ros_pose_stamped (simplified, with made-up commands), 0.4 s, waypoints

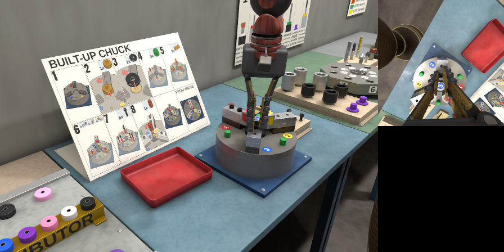R 409 276 152, 0 0 -100, 65 76 0, 11. Camera -93 780 507, 75 -47 -47, -53 -85 1
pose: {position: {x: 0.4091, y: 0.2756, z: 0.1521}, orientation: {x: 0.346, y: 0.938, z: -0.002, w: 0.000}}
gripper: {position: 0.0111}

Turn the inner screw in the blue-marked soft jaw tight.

pose: {position: {x: 0.4076, y: 0.2744, z: 0.1518}, orientation: {x: 0.220, y: 0.975, z: 0.000, w: -0.002}}
gripper: {position: 0.0169}
